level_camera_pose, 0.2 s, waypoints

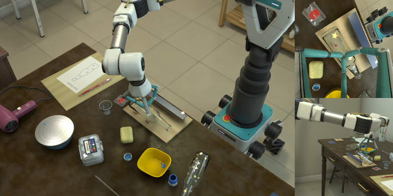R -32 1042 880, 14 98 13, 96 -10 -27, 6, tips 0 -10 166, 8 5 167, -8 5 166. Camera 1087, -2 74 67, 100 3 0
R492760470514598513596490473006t500500500i500500500m500500500

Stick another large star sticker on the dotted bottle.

R492759470514598513596490473026t500490502i508504501m492504501
